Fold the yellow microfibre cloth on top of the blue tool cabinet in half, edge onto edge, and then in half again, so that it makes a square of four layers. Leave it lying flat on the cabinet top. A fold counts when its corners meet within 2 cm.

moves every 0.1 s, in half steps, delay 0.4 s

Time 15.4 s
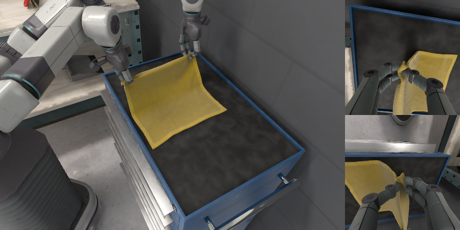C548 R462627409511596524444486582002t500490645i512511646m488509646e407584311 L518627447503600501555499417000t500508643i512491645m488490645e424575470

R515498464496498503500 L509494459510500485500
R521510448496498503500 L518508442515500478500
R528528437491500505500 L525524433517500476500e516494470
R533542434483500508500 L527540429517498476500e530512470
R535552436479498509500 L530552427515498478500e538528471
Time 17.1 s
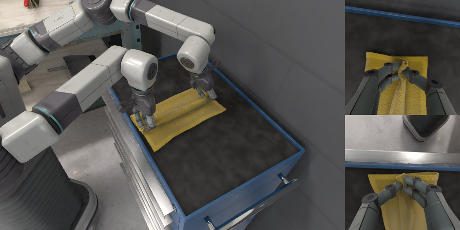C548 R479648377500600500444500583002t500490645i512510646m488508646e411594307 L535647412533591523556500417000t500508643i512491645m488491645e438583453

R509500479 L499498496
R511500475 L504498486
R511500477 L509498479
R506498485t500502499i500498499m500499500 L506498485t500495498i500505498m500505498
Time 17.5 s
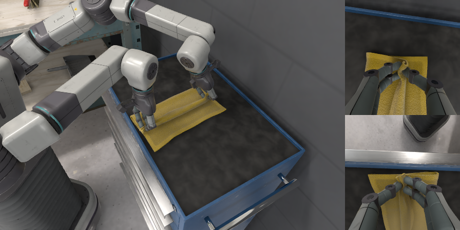C548 R479648377500600500444500583002t500490645i512510646m488508646e411594307 L534647412534591523556500417000t500508643i512491645m488491645e438583454

Rt500498500i500502500m500504500 Lt500502501i500499500m500499500
Rt500495501i500504500m500506501 Lt500507502i500495501m500495501
Rt500495501i500504501m500506501 Lt500508502i500494501m500494501
Rt500496500i500503500 Lt500507502i500495501m500495501
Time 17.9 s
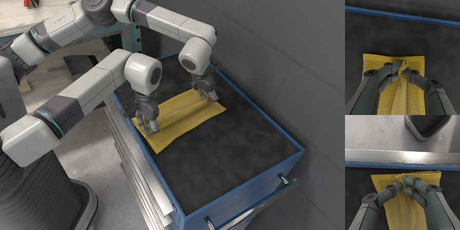C548 R483649372500600500444500583002t500490645i512510646m488508646e411595305 L536648410533592523556500417000t500508643i512491645m488491645e439584450

R496498499t500497500i500502500m500503500 Lt500504501i500496501m500496501
R494498503495500495500t500493500i500507500m500507500 L496498501495500495500t500507500i500492500m500493500
R491500505487500490500t500488500i500512500m500512500e495490520 L491500507489500491500t500511500i500488500m500488500
R491500507485500490500 L491500509485500490500m500490500
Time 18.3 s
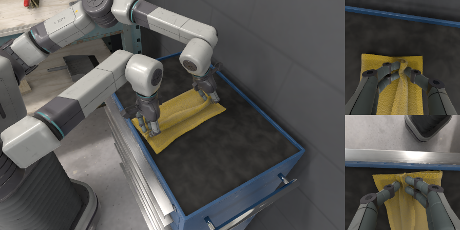C548 R483649372500600500444500583011t500486646i512514647m488513646e411595305 L536648410534591523556500417010t500514645i512487646m488487646e439584450

R494500503485500490500 L494500503485500490500i500494500
R504500488 L504502488491500493500
R511498475 L513498476
R517498466 L517496466
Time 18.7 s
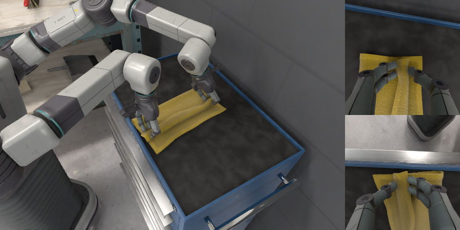C548 R482649372504600496444506583025t500478646i512520647m488520647e411594306 L536648410537591519556495417026t500522646i512479647m488479647e438583454

R517496466 L517496466
R516494468 L519494466
R516492468 L519492466e526530459
R516482470e502506502 L516480468500502500500e526546469
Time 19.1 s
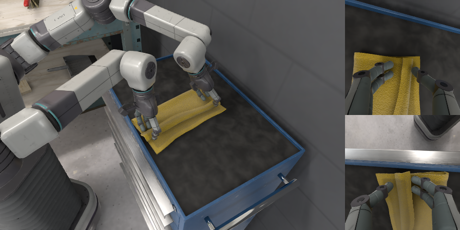C548 R483650371508599489444514582038t500472645i512527647m488527647e411593307 L537649408541590512556486418038t500528646i512473647m488473647e437584456

R514468472e497492510 L513470476e527554479
R503456474 L505464493502504502500e514534486
R493450475 L497470506502510502500e507512493
R488454472 L493472509503522504500e504506499
